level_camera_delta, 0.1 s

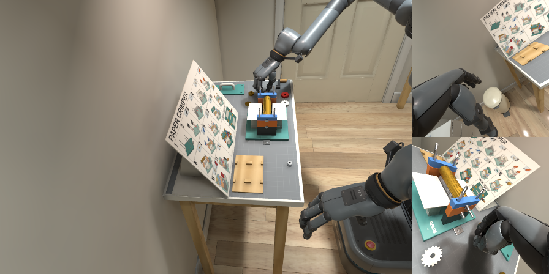R 148 749 1022, -2 100 -1, -94 -2 -34, 5, tips 17 36 123, 24 58 125, 6 57 125, -13 40 62. L 197 611 333, 0 100 0, 100 0 -9, 96, tips 17 13 122, 29 -106 123, 6 -107 125, -18 -107 121. Base. Camera 1609, -9 69 72, 99 14 0

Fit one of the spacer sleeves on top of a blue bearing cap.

R498446490500482500495t501510497i500496498m500493497r500500497 L500500500 B500500500
